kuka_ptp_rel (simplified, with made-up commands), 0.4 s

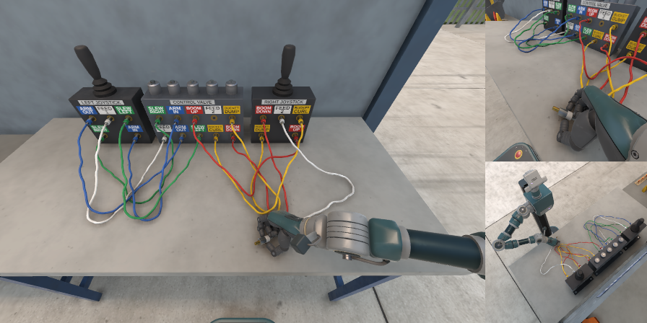R joints 70 74 -103 142 -137 33 -113, 319 -61 -3, -23 42 -88, 89 45 -2, 9, tips 17 30 106, 18 64 107, 6 43 73, -10 41 66, -21 39 59. Torso joints 659. Base. Head 0 47. Camera 131 -4 520, 68 0 -73, 0 -100 0

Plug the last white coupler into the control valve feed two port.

PTP_REL {A1 -0.32, A2 -0.10, A3 0.54, A4 0.46, A5 -0.90, A6 0.68, A7 1.36}
GRIP(3.1)
SET_index({index_x 0.4, index_y -0.3, index_z 0.3})
